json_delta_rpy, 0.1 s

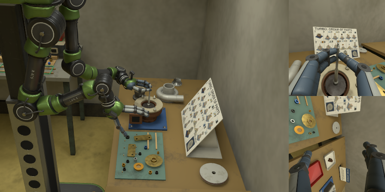R 415 -221 324, 79 0 -61, 61 0 79, 126, tips 0 -75 146, 12 74 147, -12 74 147. L 487 278 209, 94 -34 -6, -34 -94 -3, 2, tips 0 12 145, 12 -8 146, -12 -7 147. Base. Camera 423 -1363 1184, 2 85 -53, 100 0 4

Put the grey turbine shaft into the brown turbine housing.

{"right": {"position": {"x": 8.7, "y": 4.3, "z": -12.8}, "rotation": {"roll": -1.9, "pitch": 0.7, "yaw": 3.2}, "grip": 0.86, "thumb": {"thumb_x": 0.0, "thumb_y": 4.0, "thumb_z": 0.0}, "index": {"index_x": 0.0, "index_y": -4.0, "index_z": 0.0}, "middle": {"middle_x": 0.0, "middle_y": -4.0, "middle_z": 0.0}}, "left": {"grip": 0.00, "thumb": {"thumb_x": 0.0, "thumb_y": 4.5, "thumb_z": 1.5}, "index": {"index_x": 0.0, "index_y": -3.5, "index_z": 1.0}, "middle": {"middle_x": 0.0, "middle_y": -5.0, "middle_z": 2.0}}}
